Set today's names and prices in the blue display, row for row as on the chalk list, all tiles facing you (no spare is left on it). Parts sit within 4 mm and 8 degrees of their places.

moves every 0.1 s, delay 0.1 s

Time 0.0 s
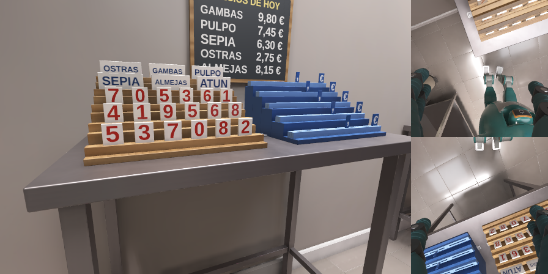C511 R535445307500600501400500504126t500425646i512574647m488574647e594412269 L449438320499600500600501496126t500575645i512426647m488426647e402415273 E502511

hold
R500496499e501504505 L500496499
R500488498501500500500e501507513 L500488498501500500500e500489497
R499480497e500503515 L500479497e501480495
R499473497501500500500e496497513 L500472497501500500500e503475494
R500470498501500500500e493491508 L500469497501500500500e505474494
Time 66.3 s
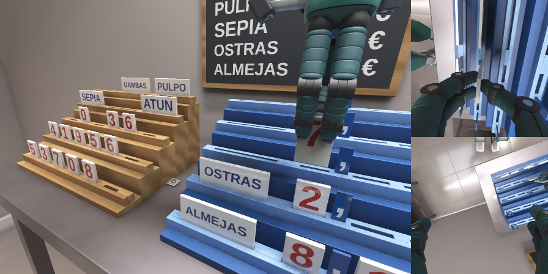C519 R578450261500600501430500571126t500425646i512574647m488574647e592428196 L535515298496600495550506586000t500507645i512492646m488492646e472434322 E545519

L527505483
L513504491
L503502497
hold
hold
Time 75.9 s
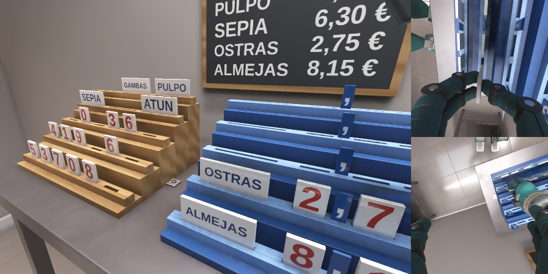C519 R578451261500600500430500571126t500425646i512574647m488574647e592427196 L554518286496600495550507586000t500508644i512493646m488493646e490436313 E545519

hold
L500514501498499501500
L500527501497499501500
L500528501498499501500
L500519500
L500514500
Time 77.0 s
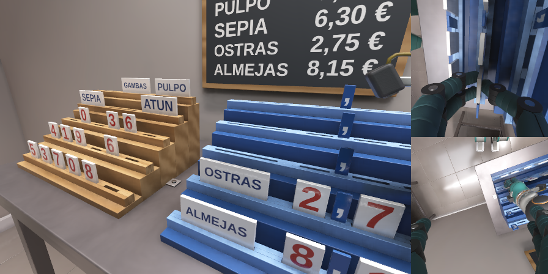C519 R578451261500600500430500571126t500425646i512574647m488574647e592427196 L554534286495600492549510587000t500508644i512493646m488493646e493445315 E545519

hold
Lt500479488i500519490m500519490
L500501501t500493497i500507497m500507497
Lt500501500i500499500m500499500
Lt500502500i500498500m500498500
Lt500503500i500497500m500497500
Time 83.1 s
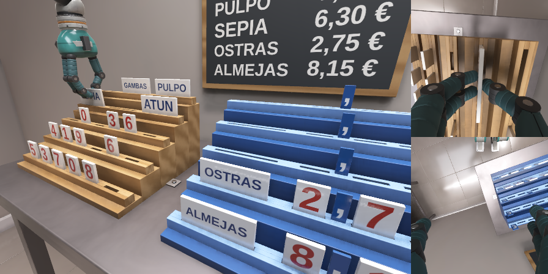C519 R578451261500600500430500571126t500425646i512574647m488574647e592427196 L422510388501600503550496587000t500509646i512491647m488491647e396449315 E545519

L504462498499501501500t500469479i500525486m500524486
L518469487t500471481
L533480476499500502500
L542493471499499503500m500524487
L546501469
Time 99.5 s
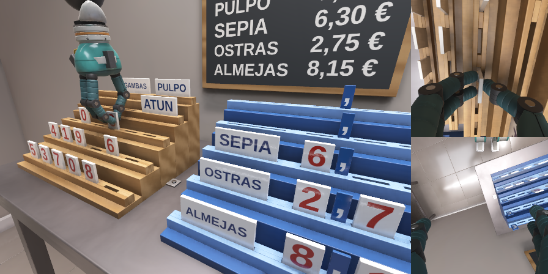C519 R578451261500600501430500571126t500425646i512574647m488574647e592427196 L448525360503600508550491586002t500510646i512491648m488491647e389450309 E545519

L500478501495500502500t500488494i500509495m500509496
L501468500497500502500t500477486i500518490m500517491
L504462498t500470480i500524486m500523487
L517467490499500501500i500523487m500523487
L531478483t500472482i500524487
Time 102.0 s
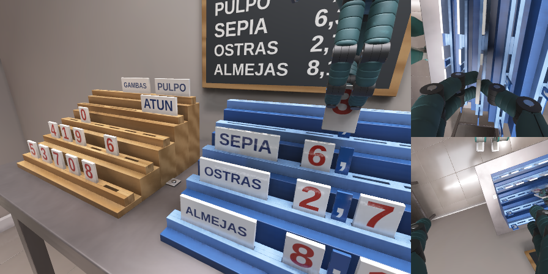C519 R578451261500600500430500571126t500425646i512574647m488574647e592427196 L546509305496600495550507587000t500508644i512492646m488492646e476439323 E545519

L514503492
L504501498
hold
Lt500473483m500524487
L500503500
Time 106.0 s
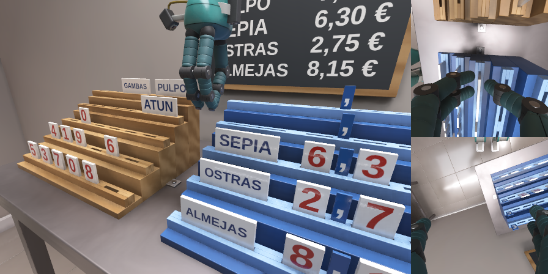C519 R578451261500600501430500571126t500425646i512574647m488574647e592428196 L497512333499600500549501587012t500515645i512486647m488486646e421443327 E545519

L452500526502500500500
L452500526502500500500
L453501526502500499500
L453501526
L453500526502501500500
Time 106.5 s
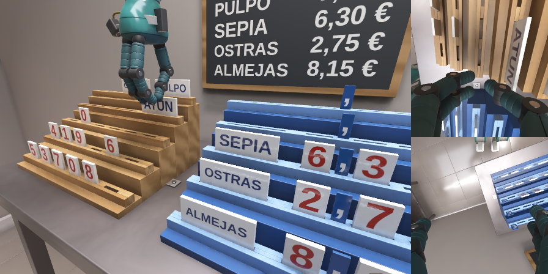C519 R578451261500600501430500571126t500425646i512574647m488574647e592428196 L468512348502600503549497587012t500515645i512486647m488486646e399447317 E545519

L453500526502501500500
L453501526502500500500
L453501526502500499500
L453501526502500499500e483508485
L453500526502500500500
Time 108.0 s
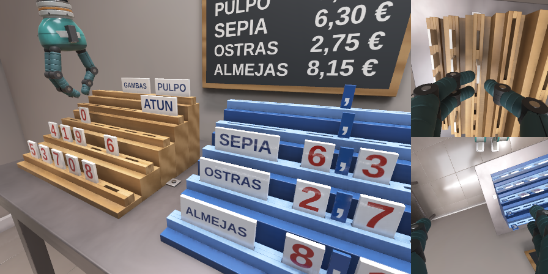C519 R578451261500600501430500571126t500425646i512574647m488574647e592427196 L424515373503600508550492586012t500515645i512486647m488486646e384451304 E545519

L500529500
L500523499t500497500i500504500m500504500
L500514500t500496500i500505500m500505500
L500506500i500505500
Lt500496500i500505500m500505500
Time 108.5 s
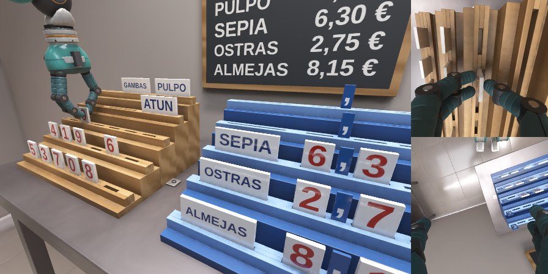C519 R578451261500600501430500571126t500425646i512574647m488574647e592427196 L424525373503600508550492586006t500512645i512489647m488489647e385451305 E545519

L500498500t500496500i500505500m500505500
L500489500498500501500t500501500i500501500m500502500
L500478501496500502500t500490495i500509496m500508496
L501467500496500502500t500478488i500517491m500517491
L504462498t500470481i500524487m500523487
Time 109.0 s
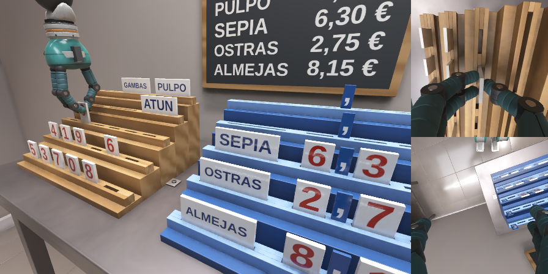C519 R578451261500600500430500571126t500425646i512574647m488574647e592427196 L424516373501600503550497587000t500510645i512493646m488493646e386450306 E545519

L517468490i500523487
L532478482i500524487m500523487
L542489477499501501500
L546497475t500473483
L547500474498500500500
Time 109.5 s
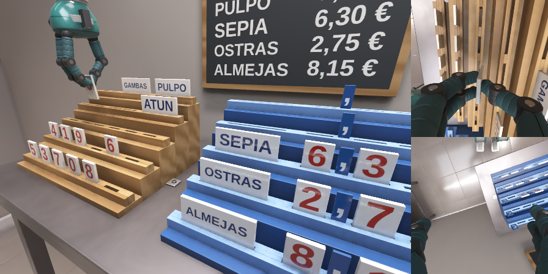C519 R578451261500600500430500571126t500425646i512574647m488574647e592427196 L441506363500600503550498586000t500508644i512493646m488493646e389449309 E545519

L546501475
L546501475499500500500
L547501474499500501500
L547501474498500501500e527493517
L546501475e528490516
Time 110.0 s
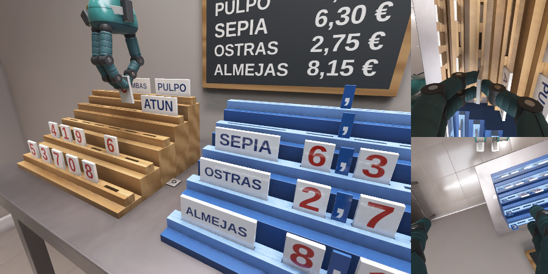C519 R578451261500600500430500571126t500425646i512574647m488574647e592427196 L464507350499600501550500586000t500508644i512493646m488493646e400446317 E545519

L546499475
L546501474499500500500
L546501474498500500500
L546501475
L546500475499500500500
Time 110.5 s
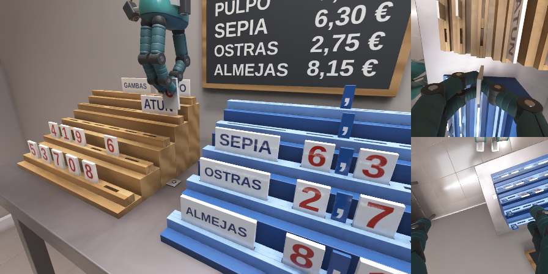C519 R578451261500600500430500571126t500425646i512574647m488574647e592427196 L490507336498600499550502587000t500508644i512493646m488493646e420442326 E545519

L546500475499500500500e545492509
L546501475499500500500e547492506
L546501475499500500500e547493503
L546500475499500500500e548495501
L547500474499500500500e549496498
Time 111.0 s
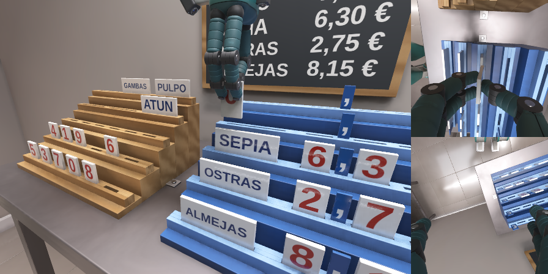C519 R578451260500600501430500571126t500425646i512574647m488574647e592428196 L515507322497600498550503586000t500508644i512493646m488493646e445438329 E545519

L546501474e549499495
L546499475499500500500e547499491
L546501475e548501489
L546503475499500500500e547504487
L546503475499500500500e546505483
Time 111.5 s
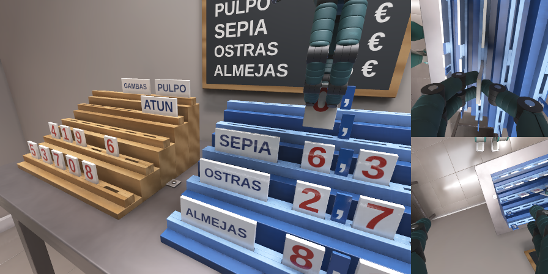C519 R578451261500600500430500571126t500425646i512574647m488574647e592428196 L543508307496600495550506586000t500508644i512493646m488493646e473438324 E545519

L545502475e544505480
L537505479e536507482
L527505485e526507486
L515501493500500499500e512502492
L504502498
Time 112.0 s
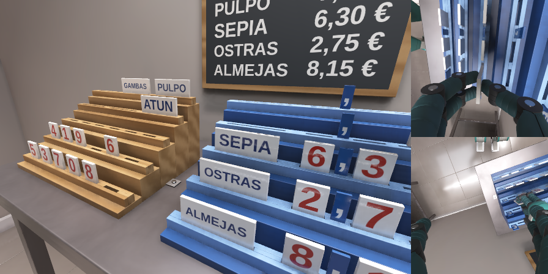C519 R578451260500600501430500571126t500425646i512574647m488574647e591427196 L560510297496600495550506586000t500508644i512493646m488493646e490441315 E545519

hold
hold
L500499500
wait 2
L500499500
Lt500474484i500525486
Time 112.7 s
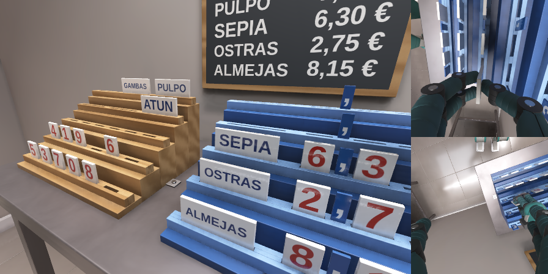C519 R578451261500600500430500571126t500425646i512574647m488574647e592428196 L560510297496600495550506586000t500508644i512493646m488493646e490441315 E545519

hold
hold
L500515500498500501500
L500528501496500502500
L500528501
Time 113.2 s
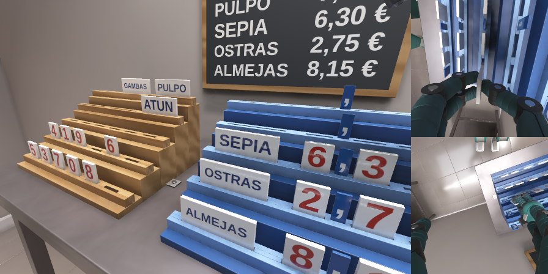C519 R578451261500600501430500571126t500425646i512574647m488574647e592428196 L560516297495600492550510586000t500508644i512493646m488493646e491445316 E545519

L500519501
L500514500
L499512499
L500511499
L500510500
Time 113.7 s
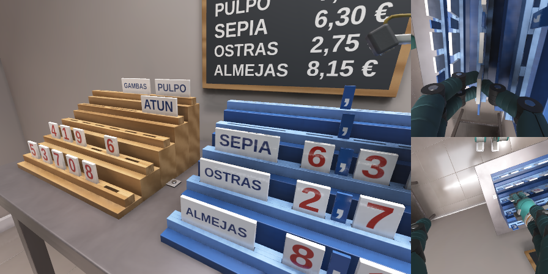C519 R578451261500600501430500571126t500425646i512574647m488574647e592428196 L560524297495599491550510586000t500508644i512493646m488493646e492449317 E545519

L500506501
hold
hold
hold
L500501500t500480489i500519490m500518490
Lt500493497i500507497m500507497
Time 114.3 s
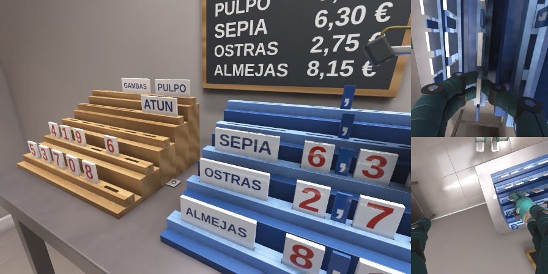C519 R578451261500600501430500571126t500425646i512574647m488574647e592428196 L560526297495599491550510586000t500509644i512493646m488493646e492450317 E545519

Lt500501500i500499500m500499500
Lt500502500i500498500m500498500
Lt500503500i500497500m500497500
Lt500503500i500497500m500497500
hold
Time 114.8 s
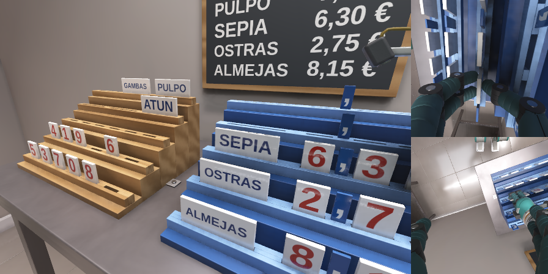C519 R578451261500600500430500571126t500425646i512574647m488574647e592428196 L560526297495599491550510586005t500512645i512490647m488490646e492450317 E545519

L500498500i500496500m500497500
L500487500m500497500
L499474501t500501501
L492466507501500500500t500502501
L484466514502500499500
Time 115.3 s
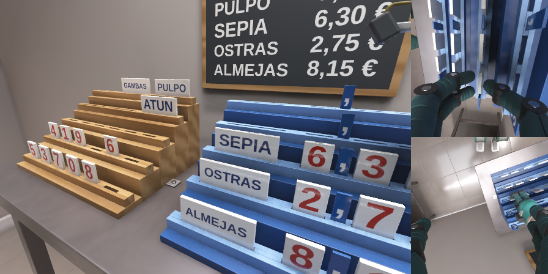C519 R578451260500600501430500571126t500425646i512574647m488574647e592428196 L558514300495600492550509586012t500515645i512486647m488486646e490445317 E545519

L473474524502500499500
L463485532502500499500
L459490536502500499500
L459491537503500499500e455491514
L460492537503500499500e455493511
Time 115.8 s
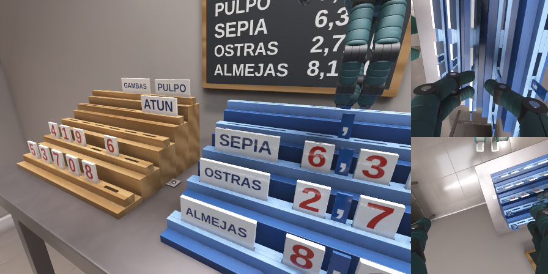C519 R578451261500600500430500571126t500425646i512574647m488574647e592428196 L540507316497600497550504586012t500515645i512486647m488486646e468439325 E545519

L460492535502500499500e456496509
L459493536502500499500
L460493537503500499500
L460492537503500499500
L459492536502500499500
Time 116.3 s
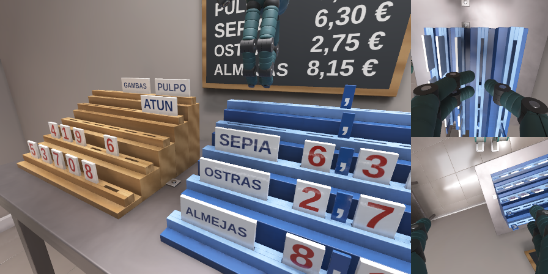C519 R578451261500600501430500571126t500425646i512574647m488574647e592427196 L518503336500600501550499587012t500515645i512486647m488486646e444438329 E545519

L459492536502500499500
L460492536503500499500
L460492536503500499500e467501494
L460492536503500499500
L460492536503500499500
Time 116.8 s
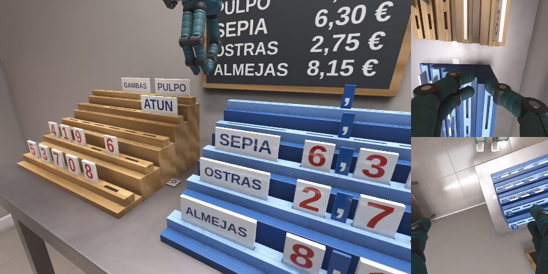C519 R578451261500600500430500571126t500425646i512574647m488574647e592427196 L496498356503600506550494586012t500515645i512486647m488486646e424440327 E545519

L461492536
L468494530502500500500
L477496521
L488498511
L496499504
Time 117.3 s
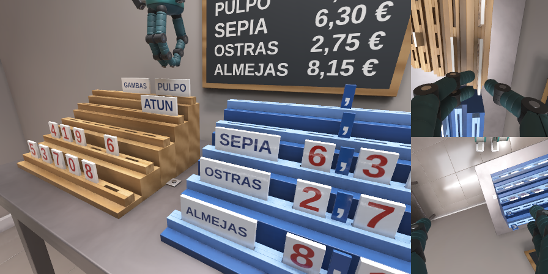C519 R578451261500600501430500571126t500425646i512574647m488574647e592427196 L481495369503600508550491586012t500515645i512486647m488486646e416442325 E545519

L500500500500500500500
hold
L501502500
L500515501
L499528502
L499529502
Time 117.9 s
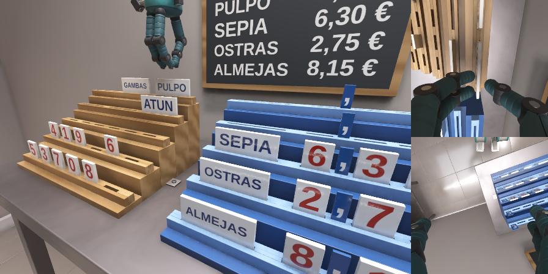C519 R578451261500600501430500571126t500425646i512574647m488574647e592427196 L480500370503600508550491586012t500515645i512486647m488486646e415444325 E545519

L500523501t500496500i500504500m500504500
L500514500t500495500i500505500m500505500
Lt500495500i500505500
L500501500t500495500i500505500m500505500
L500499500t500495500i500505500m500505500
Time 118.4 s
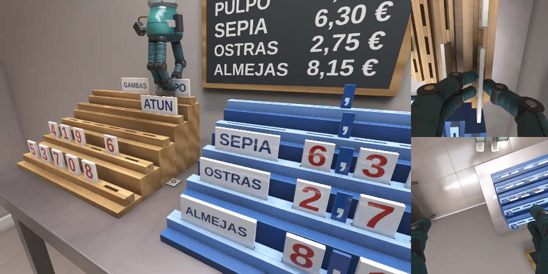C519 R578451261500600501430500571126t500425646i512574647m488574647e592427196 L480508370503600508550491586003t500511646i512490647m488490647e415446326 E545519

L500489500497500501500t500499500i500501500m500501500e505494500
L501478501495500502500t500488494i500509496m500509496
L502467500497500502500t500477486i500518490m500518490
L503463497t500470479i500525486m500524486
L513470487499500502500t500471481
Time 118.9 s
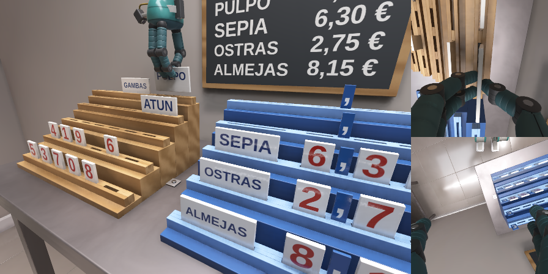C519 R578451261500600500430500571126t500425646i512574647m488574647e592427196 L481495370501600504550496586000t500508645i512492646m488492646e418442326 E545519

L525483477499500503500m500524487
L533497472499500504500
L535505470499500504500
L535508470499499504500e528492503
L535508470499499504500
